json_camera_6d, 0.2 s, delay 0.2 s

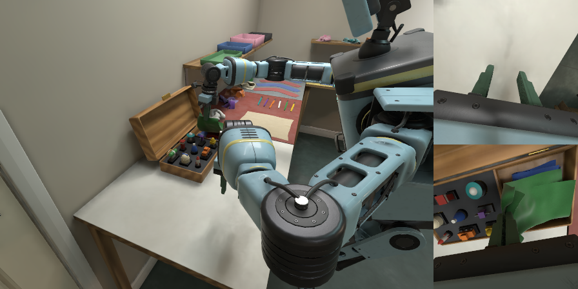R -48 -128 1005, -11 84 53, 38 -46 80, 3. L 47 146 657, -3 84 54, 94 21 -28, 43. Base. Camera 1374, 3 -84 -55
{"right": {"position": [-0.048, -0.128, 1.005], "rotation": [-0.917, -0.290, 0.274, 0.385, -0.460, 0.800], "gripper": 0.003}, "left": {"position": [0.047, 0.146, 0.657], "rotation": [0.348, -0.500, 0.793, 0.937, 0.211, -0.278], "gripper": 0.043}, "base": [0.000, 0.000, 0.000]}

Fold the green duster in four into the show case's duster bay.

{"right": {"position": [-0.050, -0.127, 1.002], "rotation": [-0.917, -0.289, 0.276, 0.384, -0.450, 0.806], "gripper": 0.006}, "left": {"position": [0.047, 0.146, 0.657], "rotation": [0.348, -0.499, 0.794, 0.937, 0.212, -0.278], "gripper": 0.043}, "base": [0.000, 0.000, 0.000]}
